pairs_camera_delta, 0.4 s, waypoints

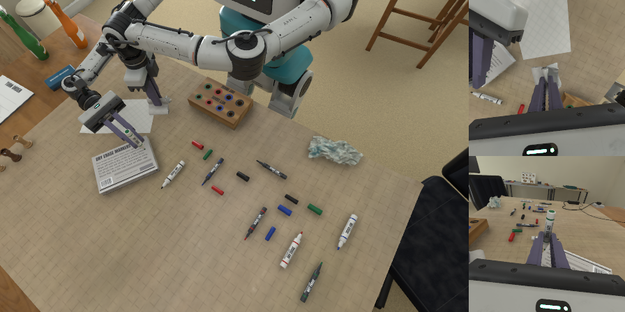R -294 -44 738, 76 64 -8, -64 73 -26, 16. L -252 -183 807, 6 43 90, 5 -90 43, 7. Camera 1598, -7 -43 -90

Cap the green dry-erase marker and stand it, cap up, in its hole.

R: position x=+0 y=+0 z=+0 rotation rx=+0.0 ry=+0.1 rz=+0.1 grip=-16 | L: position x=+0 y=+13 z=+27 grip=+1
